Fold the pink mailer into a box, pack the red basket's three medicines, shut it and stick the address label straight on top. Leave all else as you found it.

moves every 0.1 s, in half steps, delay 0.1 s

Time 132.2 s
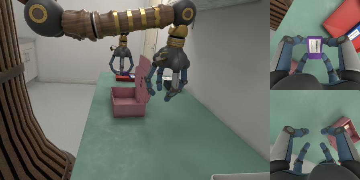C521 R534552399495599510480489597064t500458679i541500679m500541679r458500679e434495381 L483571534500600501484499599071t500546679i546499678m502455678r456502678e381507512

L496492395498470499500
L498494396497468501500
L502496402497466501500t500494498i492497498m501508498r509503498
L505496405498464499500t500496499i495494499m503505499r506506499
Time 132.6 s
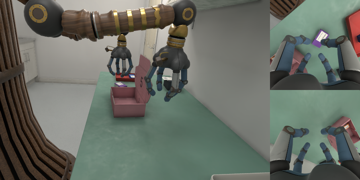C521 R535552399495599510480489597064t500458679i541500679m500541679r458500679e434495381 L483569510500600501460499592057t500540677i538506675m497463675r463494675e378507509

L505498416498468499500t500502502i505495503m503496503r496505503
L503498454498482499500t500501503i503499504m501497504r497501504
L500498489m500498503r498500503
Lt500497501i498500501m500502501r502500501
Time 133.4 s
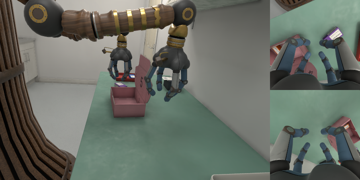C521 R535552399495599510480489597064t500458679i541500679m500541679r458500679e434495381 L484569496500600500444500583049t500534679i535500679m500465679r467500679e380507508

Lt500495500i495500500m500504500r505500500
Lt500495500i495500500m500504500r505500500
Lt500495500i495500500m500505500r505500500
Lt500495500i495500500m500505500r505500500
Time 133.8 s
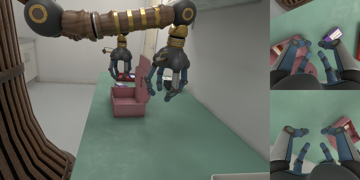C521 R535552399495599510480489597064t500458679i541500679m500541679r458500679e434495381 L484569496500600500444500583039t500528679i530500679m500470679r472500679e380507508

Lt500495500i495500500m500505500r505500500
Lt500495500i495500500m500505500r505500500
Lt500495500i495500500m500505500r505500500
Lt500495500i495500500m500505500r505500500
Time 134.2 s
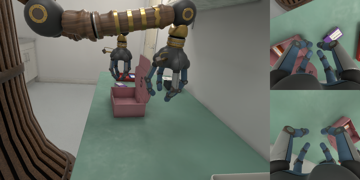C521 R535552399495599510480489597064t500458679i541500679m500541679r458500679e434495381 L484569496500600500444500583027t500522679i524500679m500475679r478500679e380507508

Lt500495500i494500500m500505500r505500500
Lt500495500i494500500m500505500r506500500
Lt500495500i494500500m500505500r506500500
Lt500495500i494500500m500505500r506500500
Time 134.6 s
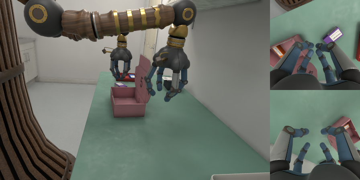C521 R535552399495599510480489597064t500458679i541500679m500541679r458500679e434495381 L484569496500600500444500583015t500516679i518500679m500481679r483500679e380507508

Lt500495500i494500500m500506500r506500500
Lt500495499i494500499m500506499r506500499
Lt500502499i501500499m500501499r498500499
L498502510500508500500t500509500i507500499m500494500r492501499
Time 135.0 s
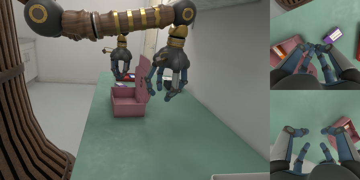C521 R535552399495599510480489597064t500458679i541500679m500541679r458500679e434495381 L484569496500600500444500583006t500511680i513500680m500486679r488499680e380507508

L499506519500518500500t500514500i513500499m500488500r486501499
L499508525500522500500t500517500i517500500m500483500r482500500
L499508525500522500500t500518499i519500500m500481500r481500500
L499506525500522500500t500518499i520500500m500480500r480500500
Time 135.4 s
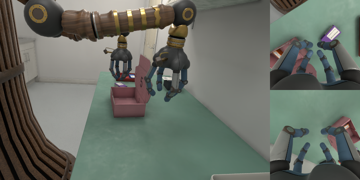C521 R535552399495599510480489597064t500458679i541500679m500541679r458500679e434495381 L484571500500600500455500589033t500527679i526500678m500474679r474500679e380507508

L499506525500520500500t500518500i520500500m500480500r481500500
L499506523500520500500t500518500i519500500m500481500r480500500
L497508523500522500500t500514500i515500500m500485500r485500500
L499506523501522498500t500508500
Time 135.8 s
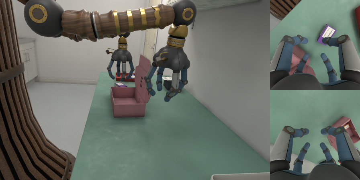C521 R535552399495599510480489597064t500458679i541500679m500541679r458500679e434495381 L485572505500600500471500596079t500550679i549500678m500451679r451500679e380507509

L499506523501522498500
L499506523500522500500
L497508525500520500500
L499508525500520500500
